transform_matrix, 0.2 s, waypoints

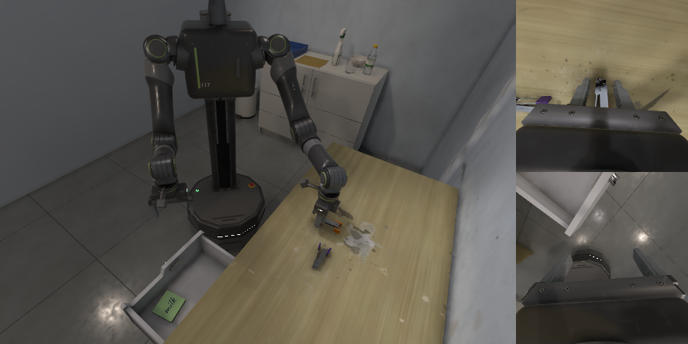R 560 -212 191, 0 0 -100, 0 -100 0, 110. L 645 304 164, 0 0 -100, -74 67 0, 42. Camera 1179 -63 900, -74 17 -66, 18 98 5
right matrix: 1.000 0.001 -0.002 0.560 0.001 -1.000 -0.001 -0.212 -0.002 0.001 -1.000 0.191; gripper: 0.110
left matrix: -0.674 -0.739 0.000 0.645 -0.739 0.674 -0.004 0.304 0.003 -0.003 -1.000 0.164; gripper: 0.042

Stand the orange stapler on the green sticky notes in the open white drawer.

right matrix: 1.000 0.001 -0.001 0.560 0.001 -1.000 -0.001 -0.212 -0.001 0.001 -1.000 0.191
left matrix: -0.674 -0.739 0.001 0.645 -0.739 0.674 -0.004 0.304 0.002 -0.003 -1.000 0.162
